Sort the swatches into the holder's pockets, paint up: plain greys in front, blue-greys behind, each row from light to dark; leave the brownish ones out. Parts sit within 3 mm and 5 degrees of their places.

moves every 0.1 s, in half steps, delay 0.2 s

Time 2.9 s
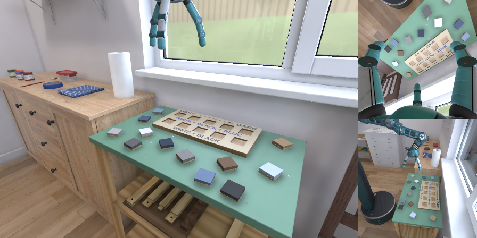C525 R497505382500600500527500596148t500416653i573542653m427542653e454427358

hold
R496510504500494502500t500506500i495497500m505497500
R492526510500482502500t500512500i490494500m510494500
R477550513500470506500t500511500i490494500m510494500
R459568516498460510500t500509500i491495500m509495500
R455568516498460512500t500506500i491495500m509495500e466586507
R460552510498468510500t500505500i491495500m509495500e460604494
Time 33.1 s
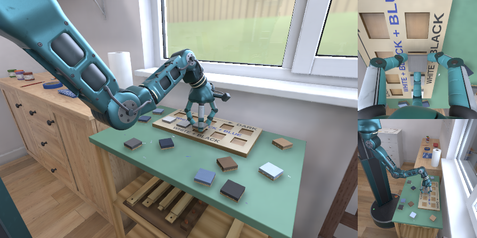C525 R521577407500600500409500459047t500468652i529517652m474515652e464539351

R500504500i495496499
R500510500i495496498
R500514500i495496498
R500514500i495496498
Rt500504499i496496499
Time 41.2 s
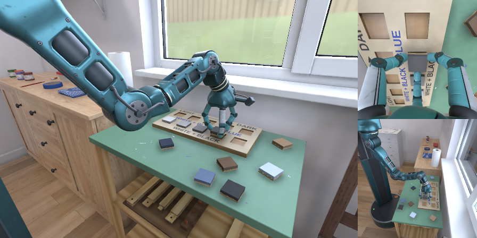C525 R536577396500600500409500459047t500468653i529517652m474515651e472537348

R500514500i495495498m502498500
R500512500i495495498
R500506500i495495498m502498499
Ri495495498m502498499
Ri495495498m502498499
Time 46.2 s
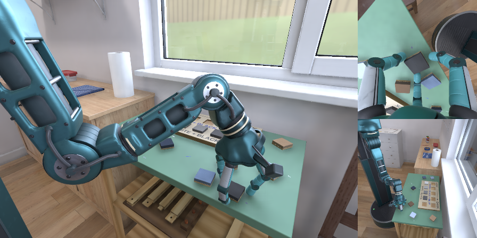C525 R532583333500600500401500516053t500466653i531518653m469518652e455549321

hold
R500494500t500507498i496497499m508495498
R500482500
R502468506
R505460516
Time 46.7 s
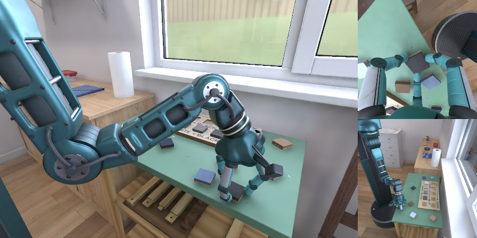C525 R532582333500600500401500516045t500468652i525514651m471517652e455549322

R513460535500498500500
R522468555
R527480575500498500500
R533490587500498500500
R536498596500496500500
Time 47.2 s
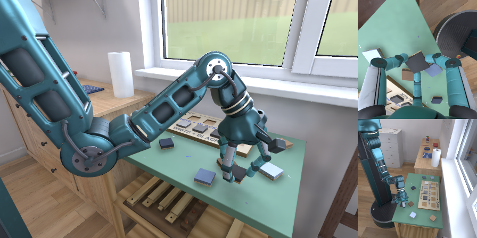C525 R535573342500600500401500515045t500468652i524514651m471517653e464546327

R536500598
R536500598502498500500
R536502598502496500500
R534506591
R529510581
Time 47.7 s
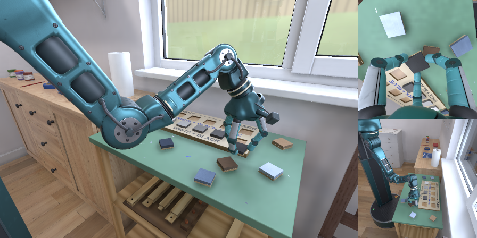C525 R544573365499600499401500513045t500468652i524514652m471517653e473540338

R521510563502498498500
R514510543
R509510522
R504512508
R500510500500500500500
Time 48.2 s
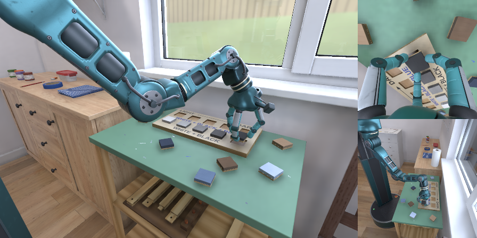C525 R550575384500600500401500511045t500468652i524514652m471517653e480532349

R500506500
hold
hold
hold
R500502500500498500500
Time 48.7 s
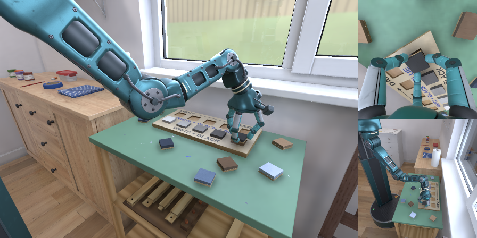C525 R551577385500600500401500511045t500468652i524514652m471517653e481531349

R500506500
R500512500500498500500
R500516500
hold
R500504500
hold
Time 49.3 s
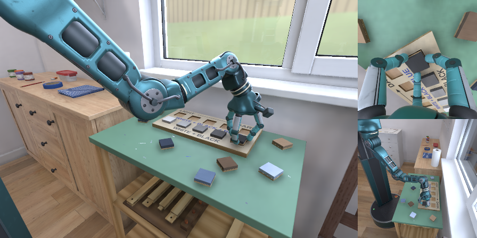C525 R551580385500600500400500509045t500468652i524514652m471517653e481531349

hold
Rt500503500i498499500m504497499
R500502500t500501500i499500500m501500500
Rt500499500i501500500m499501500
R500500500t500498500i502501500m498501500
R500496500t500498500i502501500m498501500
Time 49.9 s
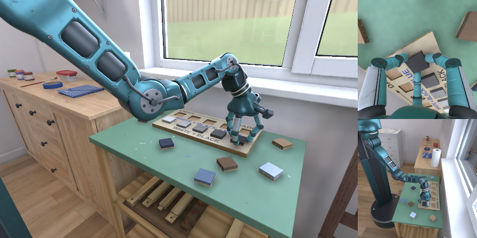C525 R551580385500600500400500509046t500468653i525514652m471517653e480531349

R500490500t500497500i503502500m497502500
R500478500t500494499i508504500m494503500
R500468500m496502500
R502470490500498500500
R507478478t500499500i503502500
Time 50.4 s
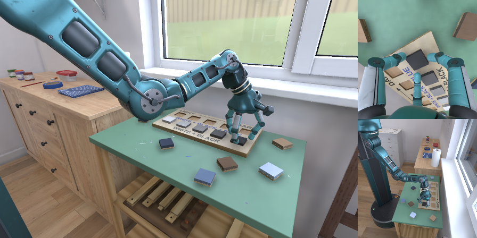C525 R551576385500600500400500509060t500461652i532518652m465520653e481531349

R512488460500496500500
R518496447500494500500
R523500431500492500500
R525500421500490500500
R523504415500490500500
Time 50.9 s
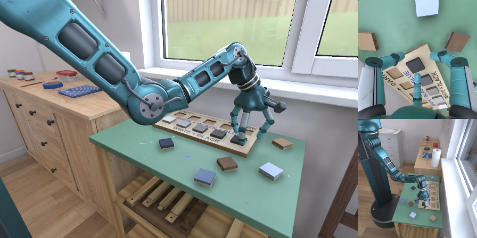C525 R554573376500600500400500506064t500460652i535520652m465520653e482532345

R525508417498490500500
R523514425498492500500
R519518437500494500500
R514516455500494500500
R507512472
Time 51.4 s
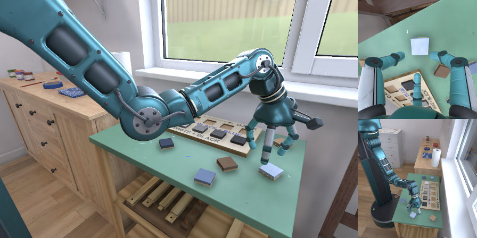C525 R560575355500600500400500497064t500460652i535520652m465520653e483535334

R505508486
hold
R500500500
hold
hold
R500508502
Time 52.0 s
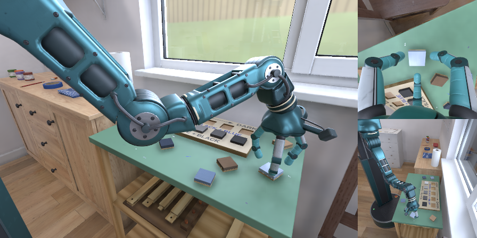C525 R562577349500600500400500495064t500460652i535520652m465520653e483536331

R502516502
R500524502
R500524500
R500518500
R500510500
R500506500
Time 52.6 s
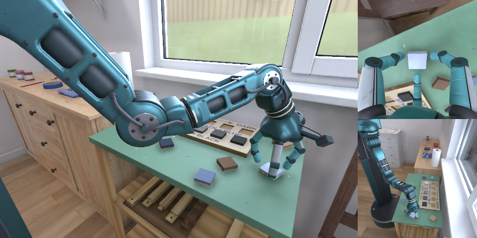C525 R562582350500600500400500495064t500460652i535520652m465520653e482536331

hold
hold
hold
Rt500505501i496498501m505497500
R500498500t500511501i491495501m510494500
Rt500512500i490494500m511494500
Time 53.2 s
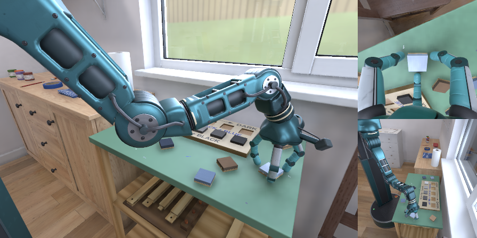C525 R562583350500600500400500495063t500460652i535520652m465520653e482536331

Rt500504499i496498499m504498499
Rt500504498i494496497m504497498
hold
R500494500t500507498i492495498m505497499
R500482500m504498499
